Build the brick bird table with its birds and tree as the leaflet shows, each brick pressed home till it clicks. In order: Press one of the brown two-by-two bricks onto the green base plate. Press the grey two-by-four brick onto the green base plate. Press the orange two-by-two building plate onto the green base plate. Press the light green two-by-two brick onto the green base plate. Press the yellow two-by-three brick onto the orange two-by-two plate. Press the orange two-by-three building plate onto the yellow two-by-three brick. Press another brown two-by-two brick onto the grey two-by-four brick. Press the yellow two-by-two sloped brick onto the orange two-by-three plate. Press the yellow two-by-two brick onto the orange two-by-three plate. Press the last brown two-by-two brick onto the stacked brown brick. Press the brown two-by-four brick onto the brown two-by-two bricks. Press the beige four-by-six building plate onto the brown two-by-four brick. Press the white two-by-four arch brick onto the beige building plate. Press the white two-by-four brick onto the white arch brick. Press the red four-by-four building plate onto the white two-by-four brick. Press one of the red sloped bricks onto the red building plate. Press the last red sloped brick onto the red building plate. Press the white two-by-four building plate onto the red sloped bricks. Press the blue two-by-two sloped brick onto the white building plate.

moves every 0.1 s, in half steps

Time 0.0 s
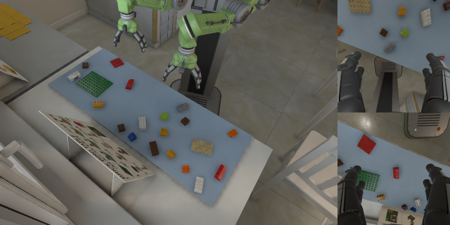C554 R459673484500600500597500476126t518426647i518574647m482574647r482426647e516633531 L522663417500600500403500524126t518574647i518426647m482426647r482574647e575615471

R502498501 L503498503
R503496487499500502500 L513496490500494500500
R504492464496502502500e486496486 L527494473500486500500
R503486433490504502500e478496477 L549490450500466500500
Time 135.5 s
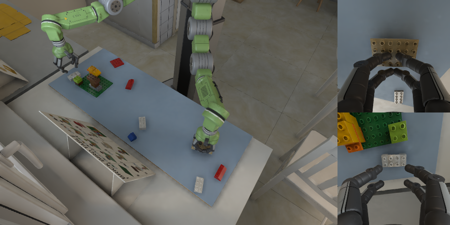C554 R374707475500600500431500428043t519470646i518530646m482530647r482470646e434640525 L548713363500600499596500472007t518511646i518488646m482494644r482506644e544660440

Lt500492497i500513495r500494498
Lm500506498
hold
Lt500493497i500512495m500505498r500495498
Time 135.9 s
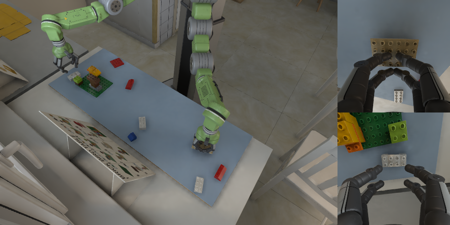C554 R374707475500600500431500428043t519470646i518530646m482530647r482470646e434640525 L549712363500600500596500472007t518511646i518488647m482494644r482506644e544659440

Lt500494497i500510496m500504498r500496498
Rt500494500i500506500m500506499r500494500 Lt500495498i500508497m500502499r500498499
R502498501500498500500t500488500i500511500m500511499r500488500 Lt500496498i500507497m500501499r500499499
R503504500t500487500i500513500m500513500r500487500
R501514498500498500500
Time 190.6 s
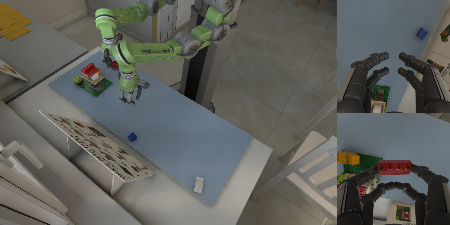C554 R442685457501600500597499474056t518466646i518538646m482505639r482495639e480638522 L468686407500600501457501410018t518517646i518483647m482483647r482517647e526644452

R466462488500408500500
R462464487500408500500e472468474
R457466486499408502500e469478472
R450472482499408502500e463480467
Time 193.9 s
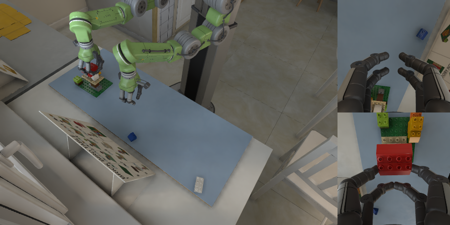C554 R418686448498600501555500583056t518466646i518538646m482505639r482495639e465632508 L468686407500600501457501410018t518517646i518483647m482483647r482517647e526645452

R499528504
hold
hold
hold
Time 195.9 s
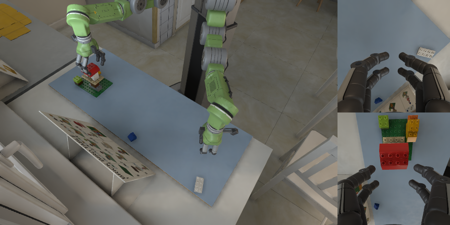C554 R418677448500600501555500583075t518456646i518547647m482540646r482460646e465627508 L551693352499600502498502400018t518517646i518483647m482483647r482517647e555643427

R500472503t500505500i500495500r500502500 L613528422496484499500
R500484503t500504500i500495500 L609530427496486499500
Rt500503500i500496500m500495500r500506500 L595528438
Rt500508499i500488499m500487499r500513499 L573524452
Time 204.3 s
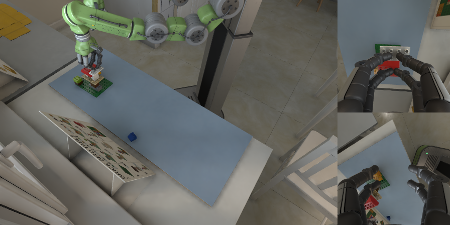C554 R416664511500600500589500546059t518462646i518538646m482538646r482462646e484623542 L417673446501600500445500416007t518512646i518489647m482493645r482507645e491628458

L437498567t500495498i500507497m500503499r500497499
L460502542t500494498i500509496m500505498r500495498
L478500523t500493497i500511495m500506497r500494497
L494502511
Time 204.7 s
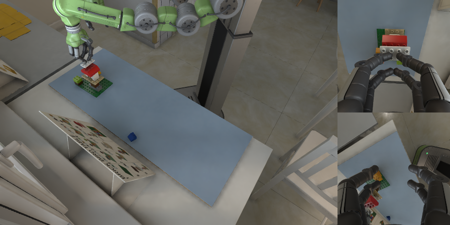C554 R416664512500600500589500546059t518462646i518538646m482538646r482462646e484623542 L407673456501600499445500417007t518512646i518489646m482493644r482506644e483622463

L502500501i500510496r500495498
Lm500505498
hold
hold
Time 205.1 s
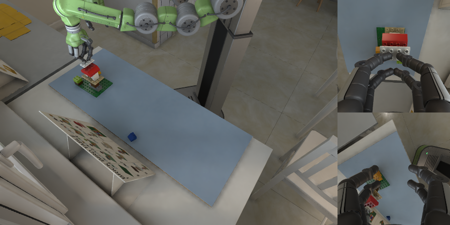C554 R416664512500600500589500546059t518462646i518538646m482538646r482462646e484623542 L406674457500600500445500417007t518512646i518489646m482494644r482506644e483622463

hold
L504498498
L505498497
hold
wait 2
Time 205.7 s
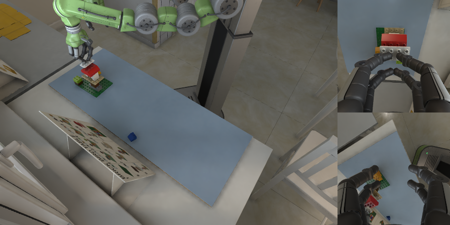C554 R416664512500600500589500546059t518462646i518538646m482538646r482462646e484623542 L407674456500600500445500417007t518512646i518489646m482494644r482506644e483622463

L510510498
L515520497e511518496
L513522497502500501500e510516498
L507514498
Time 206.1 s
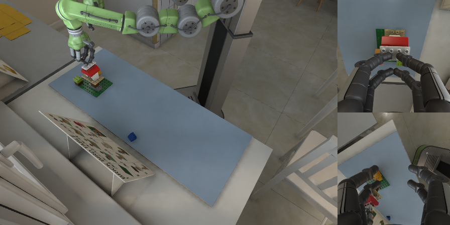C554 R416664511500600500589500546059t518462646i518538646m482538646r482462646e484623542 L408677456499600500445500417007t518512646i518489647m482494644r482506644e485625463

L506512499
L504508501
hold
hold
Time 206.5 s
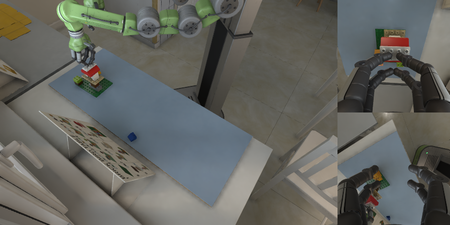C554 R416664512500600500589500546059t518462646i518538646m482538646r482462646e484623542 L408679455499600500445500417007t518512646i518489647m482494644r482506644e485626462

hold
L503498503
L503494503
hold
hold
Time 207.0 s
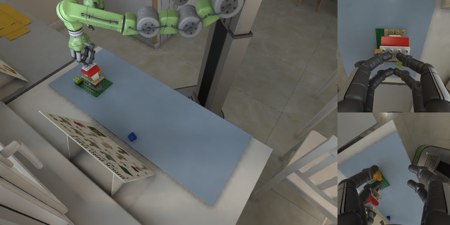C554 R416664512500600500589500546059t518462646i518538646m482538646r482462646e484623542 L408678456499600500445500417007t518512646i518489647m482494644r482506644e485626463

L504502501
L504504501
L503504500
hold
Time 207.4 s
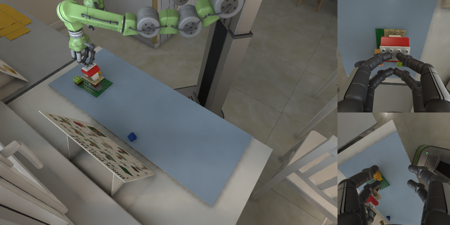C554 R416664512500600500589500546059t518462646i518538646m482538646r482462646e484623542 L408679456499600500445500417007t518512646i518489647m482494644r482506644e485626463

hold
L504508501
L504514501
L504522501
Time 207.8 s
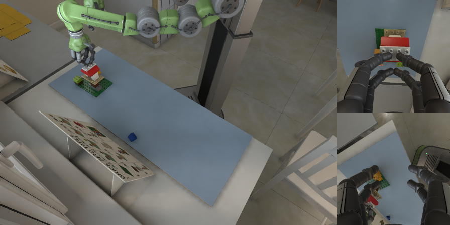C554 R416664512500600500589500546059t518462646i518538646m482538646r482462646e484623542 L408679456499600500445499417007t518512646i518489646m482494644r482506644e485626463

L504530501t500492497i500512495m500507497r500493497
L506534499t500490496i500514494m500509496r500491496
L503530500t500489496i500516493m500511495r500489495
L504532498t500488495i500518492m500512494r500488494
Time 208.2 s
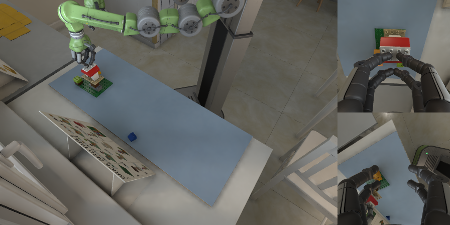C554 R416664512500600500589500546059t518462646i518538646m482538646r482462646e484623542 L408680456499600499445499417007t518512646i518489646m482494644r482505644e485627463

Lt500487495i500519492m500513494r500487494
Lm500514493r500487493
Li500520491r500486493
L506528499r500487493
L506518499
L506506499i500519492
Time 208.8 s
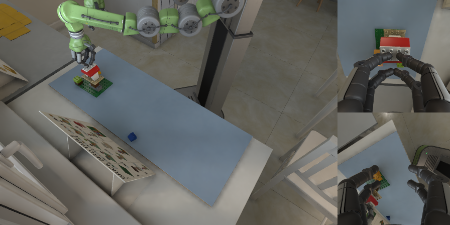C554 R416664512500600500589500546059t518462646i518538646m482538646r482462646e484623542 L408680456499600499445499417007t518512646i518489646m482494644r482505644e484626463

L506500499t500491496i500513494m500508496r500493496
L504498501t500500499i500502498m500496500r500504500
Lt500506500i500494500m500489502r500512502
Lt500507501i500493501m500488503r500512503
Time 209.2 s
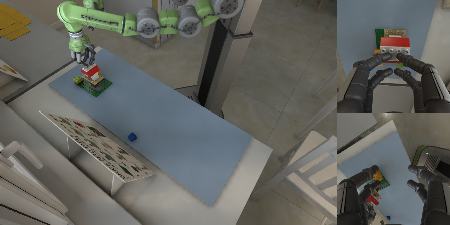C554 R416664511500600500589500546059t518462646i518538646m482538646r482462646e484623542 L408680456499600500445500417011t518514645i518487645m482489645r482511645e485627463

L506498499t500507502
L504496498t500505501r500504501
L503490500t500502500i500496501
L503480500i500496501
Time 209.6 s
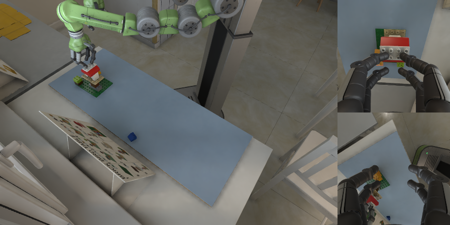C554 R416664512500600500589500546059t518462646i518538646m482538646r482462646e484623542 L408679456499600500445500417021t518519646i518482647m482482647r482518647e485627463

L504464501
L508456496t500502500i500497500m500496500r500504500
L525468469500494500500t500508500i500492500m500491500r500509500
L545486439500484500500t500510500i500490500m500489500r500512500
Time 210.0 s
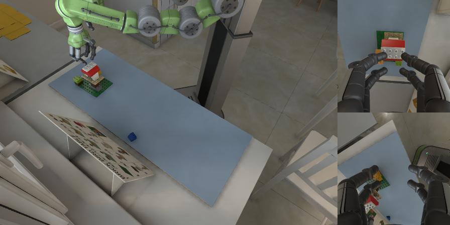C554 R416664512500600500589500546059t518462646i518538646m482538646r482462646e484623542 L411672452499600500448500415031t518524646i518477647m482477647r482523647e486624461

L562506412500472500500m500491500r500509500
L572522396498462499500i500495500
L575534393500454497500
L575540396500448497500
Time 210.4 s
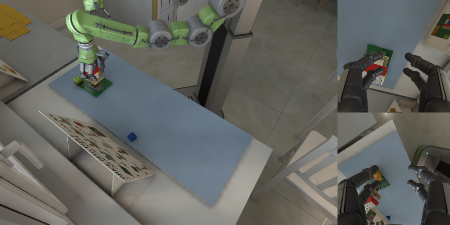C554 R416664511500600500589500546059t518462646i518538646m482538646r482462646e484623542 L426677431499600500474500403043t518530646i518470647m482470647r482530647e497634452

L574546398500446497500
L574550398500444497500
L571550398498444499500
L573552399498444499500
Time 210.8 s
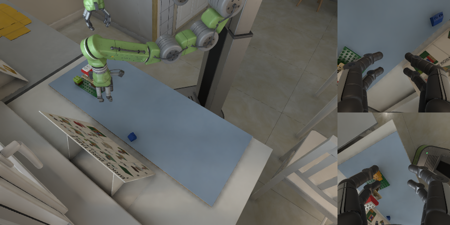C554 R416664511500600500589500546059t518462646i518538646m482538646r482462646e484623542 L441687409499600500515500401043t518530646i518470647m482470647r482530647e507645444

L571552401498448499500
L570552402500452500500
L570554402500456500500
L569554407498462499500
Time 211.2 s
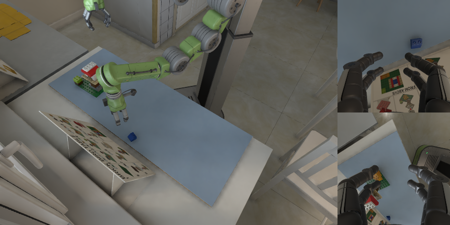C554 R416664511500600500589500546059t518462646i518538646m482538646r482462646e484623542 L456699388500600500548500412043t518530646i518470647m482470647r482530647e515652435

L558546421498476499500
L545536439498488499500
L530522460
L518510478
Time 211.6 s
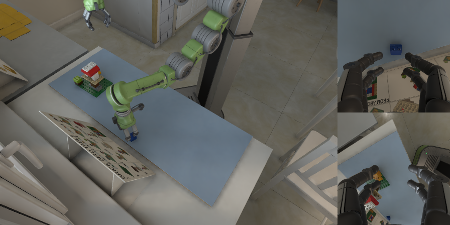C554 R416664511500600500589500546059t518462646i518538646m482538646r482462646e484623542 L465706376501600500555500417043t518530646i518470647m482470647r482530647e519655429

L509502492
L504500501499500502500
hold
hold
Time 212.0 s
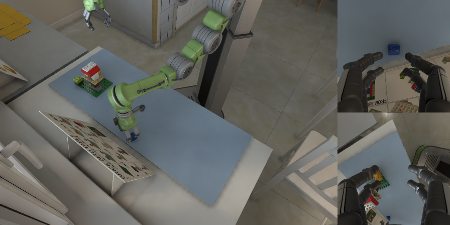C554 R416664511500600500589500546059t518462646i518538646m482538646r482462646e484623542 L465707375500600500555500417043t518530646i518470647m482470647r482530647e520655429

hold
hold
L500496503
L499496504
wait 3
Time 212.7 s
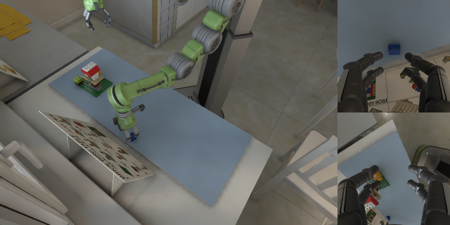C554 R416664511500600500589500546059t518462646i518538646m482538646r482462646e484623542 L465707376500600500555500417043t518530646i518470647m482470647r482530647e520655429

L503524500500494500500
L504550498500488500500
L503552500500490500500
L502536501t500498500i500503500m500504500r500497500
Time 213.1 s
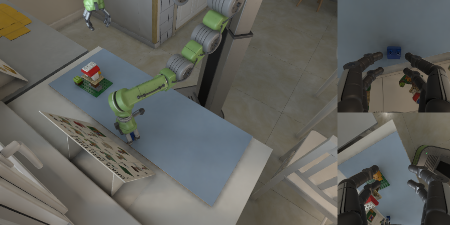C554 R416664511500600500589500546059t518462646i518538646m482538646r482462646e484623542 L465715375501600500560500420043t518530646i518470647m482470647r482530647e520657429

L502520501t500492500i500509500m500509500r500492500
L503512503t500489500i500512500m500513500r500488500
Lt500489500i500513500m500512500r500488500
Lt500498499i500505498m500506498r500495498
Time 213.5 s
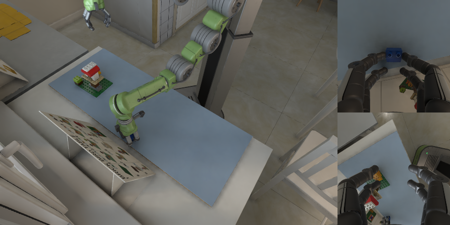C554 R416664511500600500589500546059t518462646i518538646m482538646r482462646e484623542 L465718375500600500560500420028t518522647i518478648m482481647r482520647e520658429

Lt500487494i500522490m500519491r500482492
Lt500475487i500537479m500532481r500469482
Lt500469484i500542474m500535477r500465478
Li500541476m500524484r500475484
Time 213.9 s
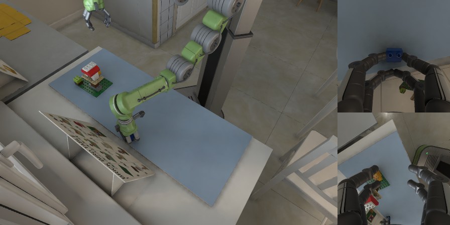C554 R416664511500600500589500546059t518462646i518538646m482538646r482462646e484623542 L465718375500600500560500420025t518521646i518480646m482496640r482506640e520658429

L500490503t500468484i500543475m500525484r500474484
L500482503
L503470503
L499458507500502500500
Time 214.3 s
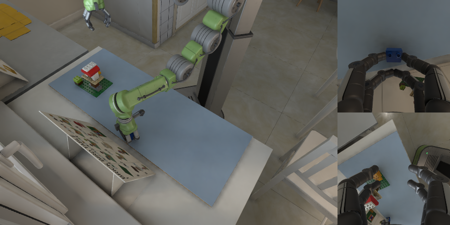C554 R416664511500600500589500546059t518462646i518538646m482538646r482462646e484623542 L465715375500600500560500420024t518520645i518480646m482496640r482506641e520658429

L480454530500508500500
L460452558500516500500
L445446582500530500500
L437438596500540500500
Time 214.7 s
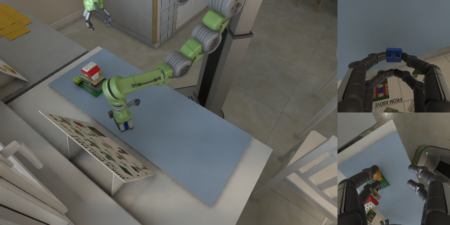C554 R416664511500600500589500546059t518462646i518538646m482538646r482462646e484623542 L457705385500600500550500413024t518520645i518480646m482496640r482506641e517656433

L432436602501548498500
L432436602501552498500
L432436602500556500500
L433440603500558500500
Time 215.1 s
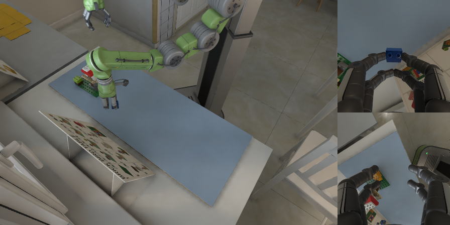C554 R416664511500600500589500546059t518462646i518538646m482538646r482462646e484623542 L442692406500600499514499401024t518520645i518480646m482496640r482506641e508649442

L433440603503558500500
L430440603503558500500
L429444605502556501500
L431448606502552501500
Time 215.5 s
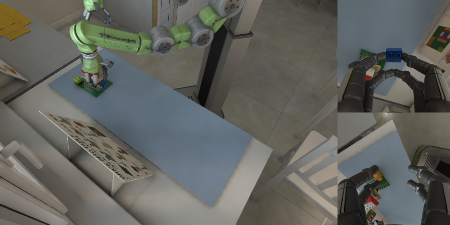C554 R416664511500600500589500546059t518462646i518538646m482538646r482462646e484623542 L427680428500600500472500404024t518520645i518480646m482496640r482506641e498637450

L431454606502546501500
Re496502499 L432460605500540500500e446430546
L441474591499526502500
L453486573500512503500
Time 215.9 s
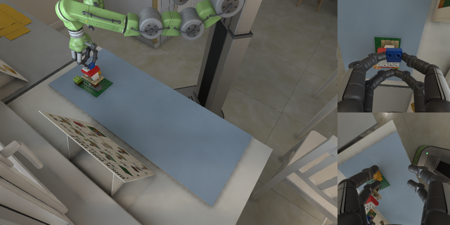C554 R416664512500600500589500546059t518462646i518538646m482538646r482462646e484623542 L412672449501600499446500416024t518520645i518480646m482496640r482506641e486624460

L472498547
L485502524
L495504509
hold
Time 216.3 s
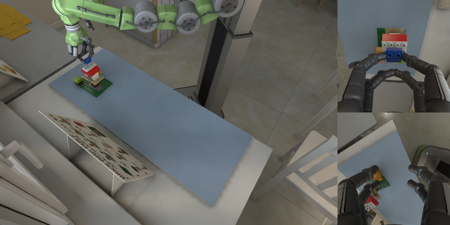C554 R416664512500600500589500546059t518462646i518538646m482538646r482462646e484623542 L407672456501600500444500417024t518520645i518480646m482496640r482506641e483620463

hold
hold
hold
hold
L507500498
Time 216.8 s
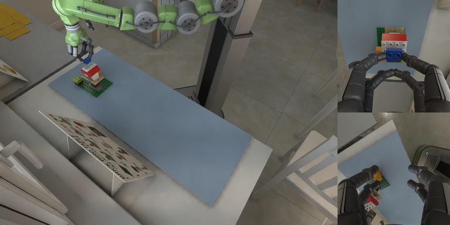C554 R416664512500600500589500546059t518462646i518538646m482538646r482462646e484623542 L406672456500600500445500417024t518520645i518480646m482496640r482506641e483621463

L508500496
hold
hold
hold
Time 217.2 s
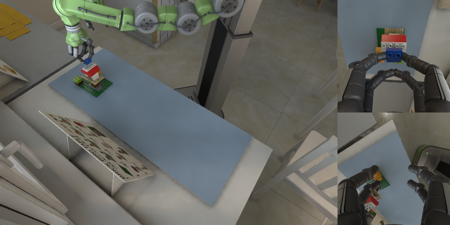C554 R416664511500600500589500546059t518462646i518538646m482538646r482462646e484623542 L407673456500600500445500417024t518520645i518480646m482496640r482506641e483621463

L510508498
L515518494
L515522494
L508514496
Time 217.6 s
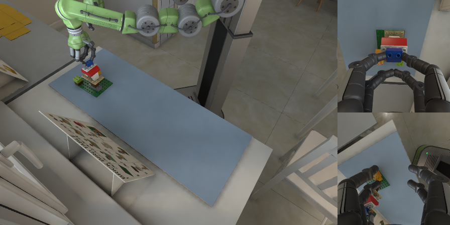C554 R416664512500600500589500546059t518462646i518538646m482538646r482462646e484623542 L409676455500600500445500417024t518520645i518480646m482496640r482506641e485625462

L503510500
L503506503
L504504501
hold
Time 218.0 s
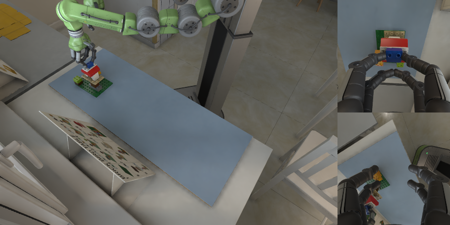C554 R416664512500600500589500546059t518462646i518538646m482538646r482462646e484623542 L409678455500600500445500417024t518520645i518480646m482496640r482506641e485626462

hold
L503508500
L503516500
L506520499
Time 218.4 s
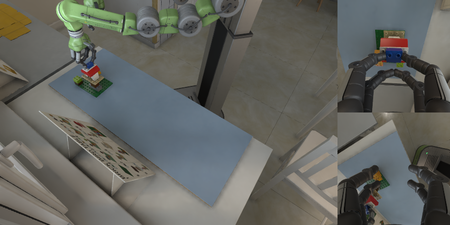C554 R416664512500600500589500546059t518462646i518538646m482538646r482462646e484623542 L408678455500600500445500417024t518520645i518480646m482496640r482506641e485626462

L506522499
hold
hold
L506510499
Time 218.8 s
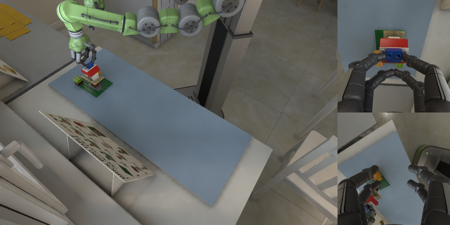C554 R416664512500600500589500546059t518462646i518538646m482538646r482462646e484623542 L408679455500600499445499417024t518520645i518480646m482496640r482506641e485626462

L506502499t500476489i500535483m500520488r500480488
L506500499502500501500t500491497i500513496m500507497r500493497
L506498499t500501500i500500501m500499500r500500501
Lt500501500i500499500r500501500
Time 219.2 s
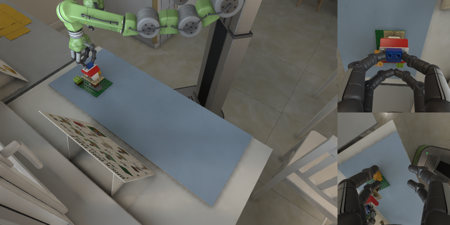C554 R416665512500600500589500546059t518462646i518538646m482538646r482462646e484623542 L409678455500600500445500417027t518521646i518479646m482495641r482507642e485627462

Lt500501500i500499500m500499500r500501500
Lt500501499i500498499m500499499r500502499
L503498500t500505500i500495500m500492501r500508501
Lt500508500i500493500m500484503r500515503
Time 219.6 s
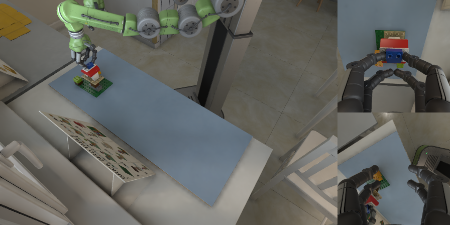C554 R416664512500600500589500546059t518462646i518538646m482538646r482462646e484623542 L409679455500600500445500417032t518524645i518476646m482492641r482510641e485627462

Lt500507501i500495501m500483505r500516504
L504490501t500502501i500498500m500486504r500513503
L504480501t500498500r500508502
L503466500t500498500m500495501
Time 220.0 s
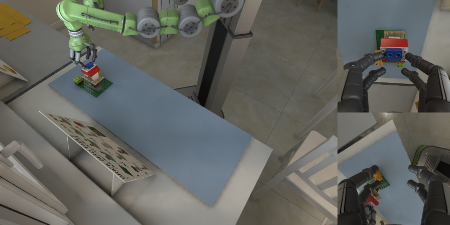C554 R416664511500600500589500546059t518462646i518538646m482538646r482462646e484623542 L409677455499600500445500417042t518530646i518472646m482475646r482526645e485626462

L504456501t500502500i500496500m500494501r500506501
L510458498t500509501i500491501m500489501r500511501
L515468494t500514500i500486500m500485500r500515500
L519472490t500517500i500483500m500482500r500518500
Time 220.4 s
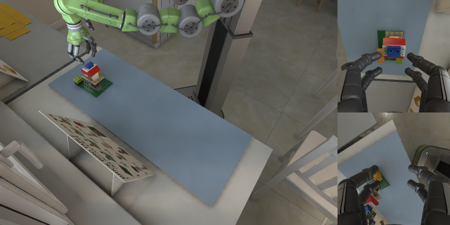C554 R416664512500600500589500546059t518462646i518538646m482538646r482462646e484623542 L410669454499600500445500417056t518537647i518464647m482465647r482536647e486623462

L520468488t500516500i500483500m500482500r500517500
L521466487t500511500m500488500
L523466485
L526468485
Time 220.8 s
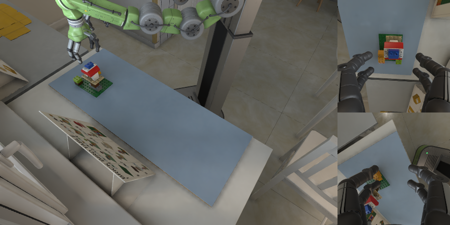C554 R416664511500600500589500546059t518462646i518538646m482538646r482462646e484623542 L414662451499600500445500417088t518552647i518448647m482448647r482552647e488620460

L527472486
L524480486
L521490487
L515498491
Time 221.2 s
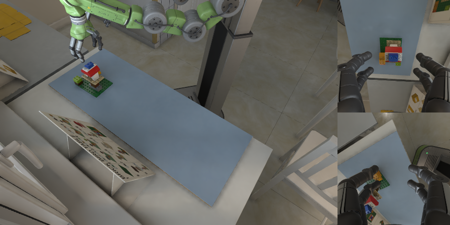C554 R416664512500600500589500546059t518462646i518538646m482538646r482462646e484623542 L418658448499600500445500417089t518553646i518448647m482448647r482552647e492619459

L509502495
L506502499
hold
hold
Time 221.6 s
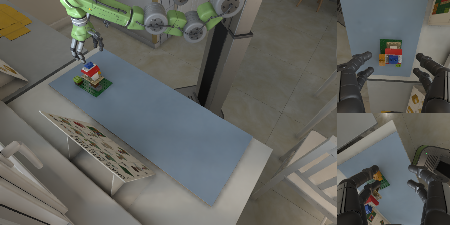C554 R416664511500600500589500546059t518462646i518538646m482538646r482462646e484623542 L419659448499600500445500417089t518553646i518448647m482448647r482552647e492619459

hold
hold
hold
L503498503
